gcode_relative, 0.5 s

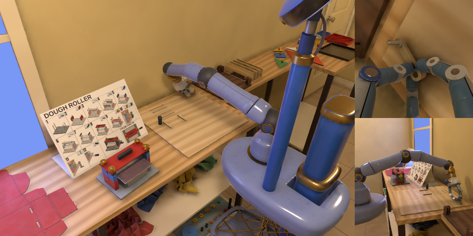R 705 -124 29, 4 -57 -82, -5 82 -57, 9, tips 0 -9 143, 13 4 145, -14 5 145. Base. Camera -396 905 909, 62 -53 -58, -66 -75 -1

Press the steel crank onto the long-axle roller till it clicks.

G91 G1 X0.2 Y0.2 Z25.5 A0.0 B0.0 C0.0 S0.0
M100 (thumb) 0.0 -1.1 0.8
M100 (index) -1.1 0.6 0.0
M100 (middle) 1.1 0.7 -1.0
